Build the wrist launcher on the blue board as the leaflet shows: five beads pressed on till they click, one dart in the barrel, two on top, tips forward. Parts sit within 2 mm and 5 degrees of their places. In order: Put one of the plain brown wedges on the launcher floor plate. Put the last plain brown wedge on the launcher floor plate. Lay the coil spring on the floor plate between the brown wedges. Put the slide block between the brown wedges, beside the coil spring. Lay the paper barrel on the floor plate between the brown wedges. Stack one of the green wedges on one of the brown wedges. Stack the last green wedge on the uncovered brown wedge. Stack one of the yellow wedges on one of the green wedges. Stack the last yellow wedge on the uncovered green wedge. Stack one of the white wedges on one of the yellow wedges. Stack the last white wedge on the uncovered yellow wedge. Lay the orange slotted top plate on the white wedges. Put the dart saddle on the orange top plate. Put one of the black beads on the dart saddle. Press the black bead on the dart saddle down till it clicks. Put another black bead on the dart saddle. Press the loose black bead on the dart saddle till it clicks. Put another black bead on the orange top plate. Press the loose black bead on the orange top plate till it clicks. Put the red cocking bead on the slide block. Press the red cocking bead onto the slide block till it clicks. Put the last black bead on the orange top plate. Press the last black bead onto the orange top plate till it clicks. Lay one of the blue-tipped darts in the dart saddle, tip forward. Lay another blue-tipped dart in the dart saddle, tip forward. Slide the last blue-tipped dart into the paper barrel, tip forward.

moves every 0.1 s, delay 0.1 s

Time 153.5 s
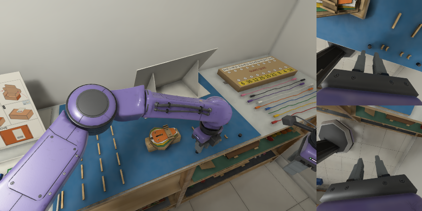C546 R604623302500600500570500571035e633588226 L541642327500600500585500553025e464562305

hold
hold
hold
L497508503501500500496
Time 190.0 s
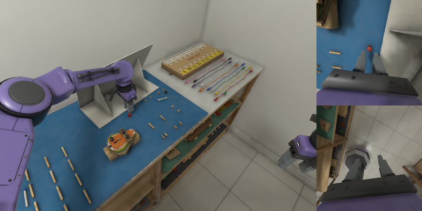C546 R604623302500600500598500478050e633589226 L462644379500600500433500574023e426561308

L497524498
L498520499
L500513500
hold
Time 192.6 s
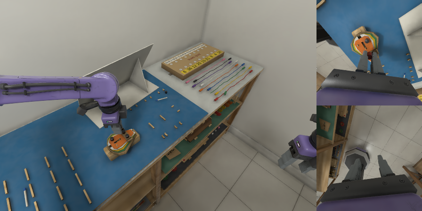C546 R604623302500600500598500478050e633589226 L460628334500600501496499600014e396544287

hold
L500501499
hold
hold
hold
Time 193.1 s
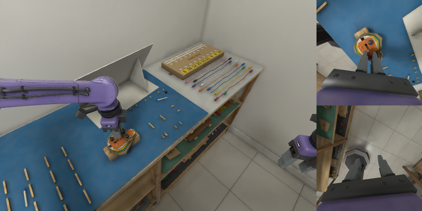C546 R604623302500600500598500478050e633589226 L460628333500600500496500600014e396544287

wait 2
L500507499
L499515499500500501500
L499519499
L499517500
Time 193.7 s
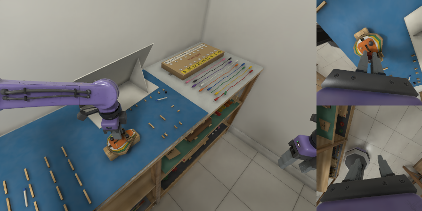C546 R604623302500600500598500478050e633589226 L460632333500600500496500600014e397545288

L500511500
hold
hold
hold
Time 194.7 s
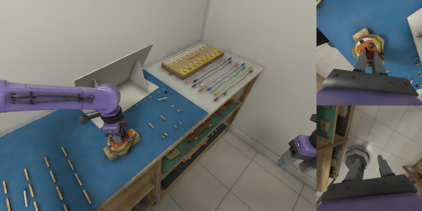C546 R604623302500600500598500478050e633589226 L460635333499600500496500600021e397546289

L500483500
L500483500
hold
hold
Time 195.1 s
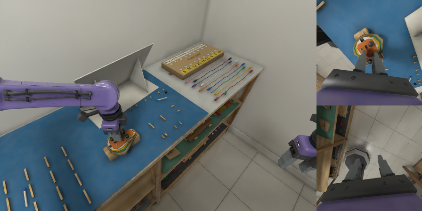C546 R604623302500600500598500478050e633589226 L460630333500600500496500600021e397543288

hold
hold
L500500500500500500478
hold
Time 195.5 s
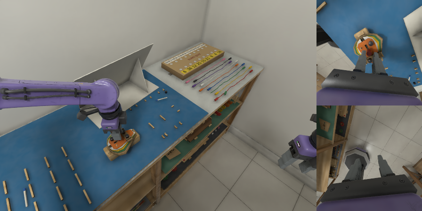C546 R604623302500600500598500478050e633589226 L460630333500600500496500600019e397543288

hold
hold
L500503500e498504502
L500507500
L500511500
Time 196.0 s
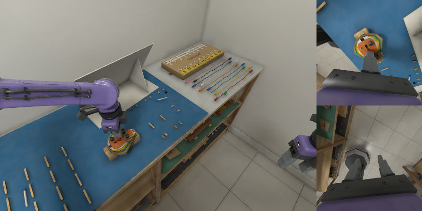C546 R604623302500600500598500478050e633589226 L460630333499600500496500600000e396544288

L499513500
L499512500
hold
hold
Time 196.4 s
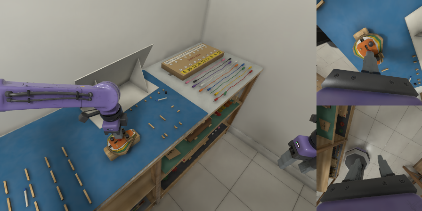C546 R603623302500600500598500478050e633589227 L460633334500600501496499600000e396546290

hold
hold
hold
L499503500
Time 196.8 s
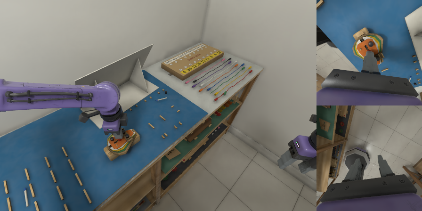C546 R603623302500600500598500478050e633589227 L460632334500600501496499600000e396545290

L499495500
L499485500
L497475499
L483471493500498500500e483495481
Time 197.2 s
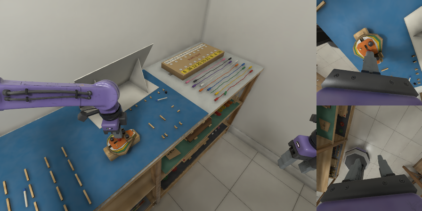C546 R604623302500600500598500478050e633589226 L459627333500600500496500600000e396543287

L467475487500497500540
L450484482500494500540
L442491479499492500540
L438496478499490500540e454526451
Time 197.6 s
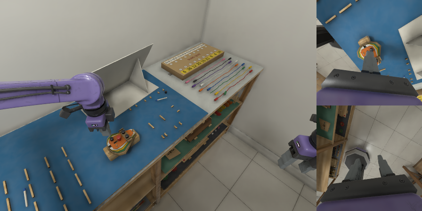C546 R604623302500600500598500478050e633589226 L446622328500600501490499600000e384545275

L439497477499489500540e455538448
L439498477500489500540e459551447
L440498477499489501519e464567448
L439499477499490501500
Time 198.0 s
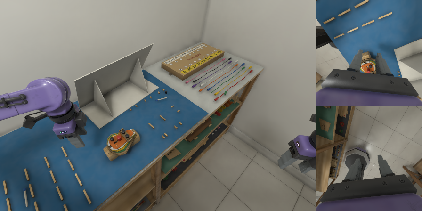C546 R604623302500600500598500478050e633589226 L426621321501600501478499598050e370561257

L440501477499490501500
L445505480e495572459
L455509483500495501500
L471509489499497502500
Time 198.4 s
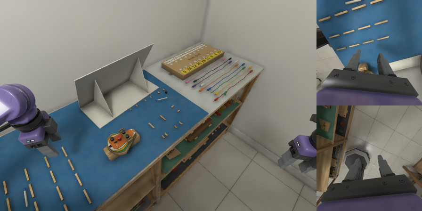C546 R604623302500600500598500478050e633589226 L408622314502600501470500595050e367587242

L485506494
hold
hold
hold
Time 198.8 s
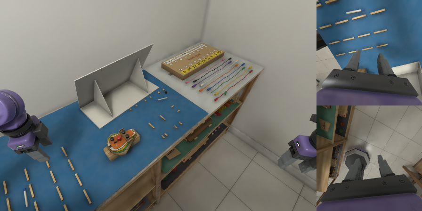C546 R604623302500600500598500478050e633589226 L404623312500600500468500595050e367590240

hold
B500500502
B500500509
B500500519
B500500531
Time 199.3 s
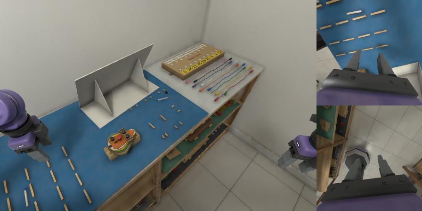C546 R603623302500600500598500478050e633589226 L404623312500600500468500595050e367590240

R499499501 B500500541
L499500499 B500500551
R499500501 L499500499 B500500559
B500500567
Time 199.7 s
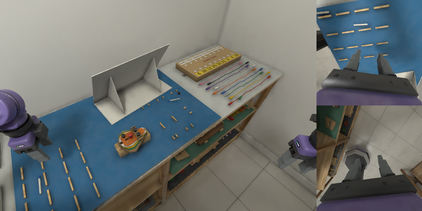C546 R603623302500600500598500478050e633589229 L404623312500600500468500595050e367590237

R499500500 B500500573
L499500500 B500500579
B500500583
B500500586
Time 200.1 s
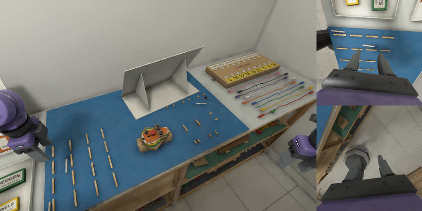C546 R603623302500600500598500478050e633589230 L404623312500600500468500595050e367590236

B500500588
R500500500 L500500499 B500500588
B500500587
B500500584
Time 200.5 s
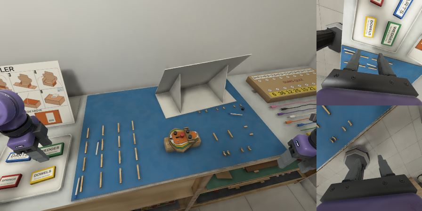C546 R603623302500600500598500478050e633589230 L404623312500600500468500595050e367591235

B500500581
B500500576
B500500569
B500500561
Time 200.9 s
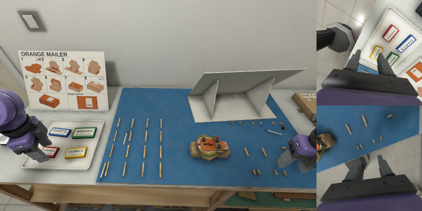C546 R603623302500600500598500478050e633589229 L404623311500600500468500595050e367591236

B500500553
B500500544
R501500499 L501500501 B500500534
B500500523
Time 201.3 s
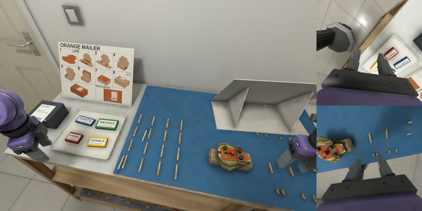C546 R603623302500600500598500478050e633589226 L404623312500600500468500595050e367591239

B500500512
R501500499 L501499501
hold
hold
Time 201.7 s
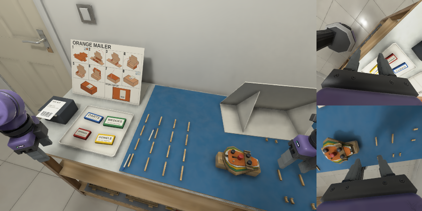C546 R604623302500600500598500478050e633589226 L404623312500600500468500595050e367590240

hold
R502500501500500500475
R516502505500502500500
R534505510500505500500
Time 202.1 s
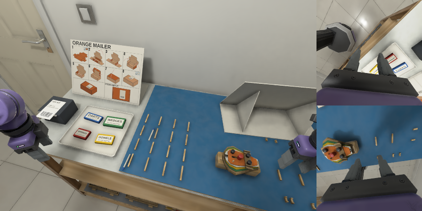C546 R604623302500600500598500478032e633589226 L404623312500600500468500595050e367590240

R551509514500509500500
R560513517500512500500
R564515518500514500500
R565516519500516499500
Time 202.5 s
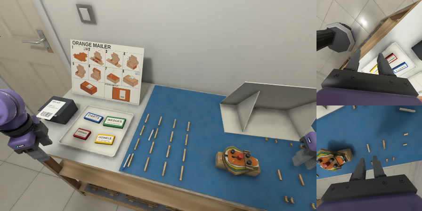C546 R620626307499600500595501468025e633589226 L404623312500600500468500595050e367590240

R566516519500517499500
R566515520501518499500
R566516520501518499500
R566516520501518499500
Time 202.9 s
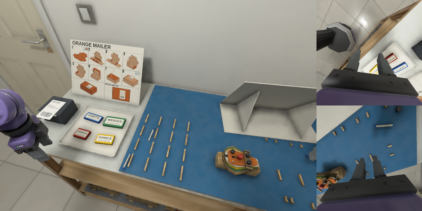C546 R641632313499600499587501451025e634583231 L404623312500600500468500595050e367590240

R567516519500516499500
R566516518500515499500
R561518518501512498500
R551519517502509498500
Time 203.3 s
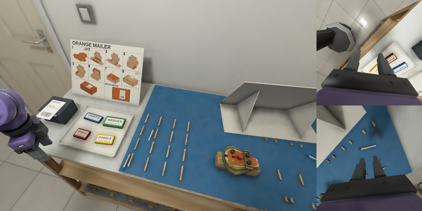C546 R663637319498600498577500436025e632568246 L404623312500600500468500595050e367590240

R533515513
R517508508
hold
L499500499
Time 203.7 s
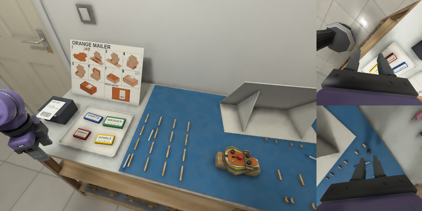C546 R674642323500600500573500431025e630567255 L404623312500600500468500595050e367590240

hold
hold
R500501499
hold
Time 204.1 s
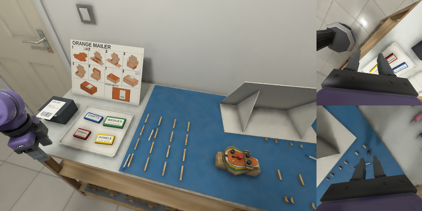C546 R674642324500600500573500431025e630567255 L404623312500600500468500595050e367590240

R500500499
hold
hold
hold
R502508502500500500496
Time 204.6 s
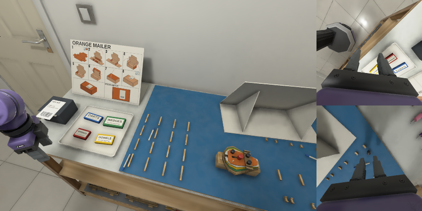C546 R674642323500600500573500431025e630567254 L404623312500600500468500595050e367590240

R504516504
R505523505
R504525505
R502523502
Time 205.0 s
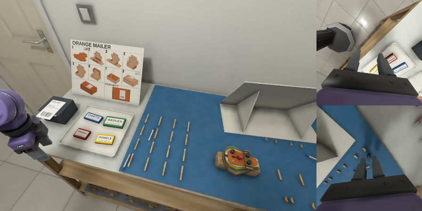C546 R675648325500600500573500431021e629569259 L404623312500600500468500595050e367590240

R501519501500500500500
R500511500
R500505500
hold
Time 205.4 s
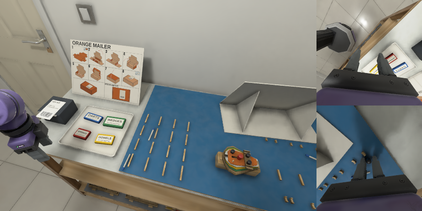C546 R675653325500600500573500431021e628572261 L404623312500600500468500595050e367590240

R500500500
hold
R500500500500500500479
R500500500
hold
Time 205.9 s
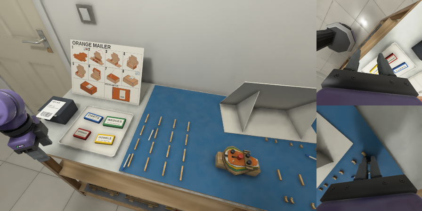C546 R675653325500600500573500431013e628572261 L404623312500600500468500595050e367590240

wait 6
R500499501
hold
hold
hold
R499489500
R497478499
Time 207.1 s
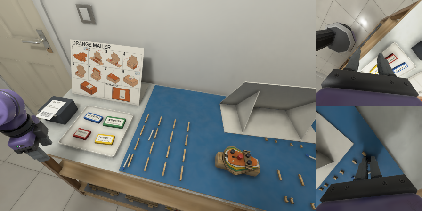C546 R675653325500600500573500431013e628571261 L404623312500600500468500595050e367590240

R481470497500498500500
R463471495500495500500
R444477494500490500500
R435483493500486501500
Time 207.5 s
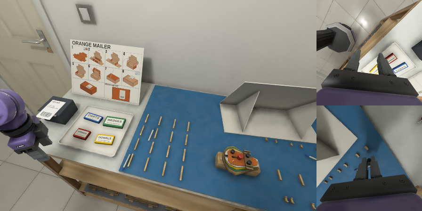C546 R666643324501600500576500435013e631567250 L404623312500600500468500595050e367590240

R430487493499483501500
R429489494499481501500
R429489493499479500500
R429489492499478500500
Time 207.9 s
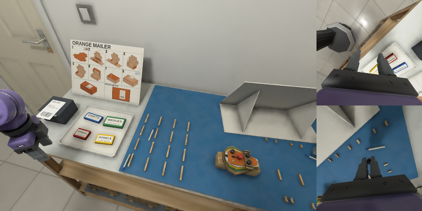C546 R643639322501600500588500452013e634572239 L404623312500600500468500595050e367590240

R430489491500477501500 L500500500
R430489491499476501500
R430490492499476501500
R430490492499476501500
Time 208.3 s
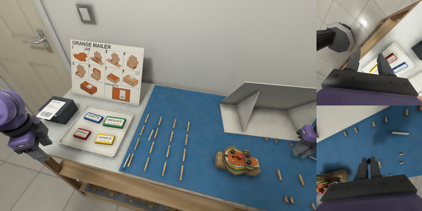C546 R620635319501600500597499477013e634576236 L404623312500600500468500595050e367590240

R430490492500476501500
R430489492500476501500
R430489491500478501500
R429489492499479501500
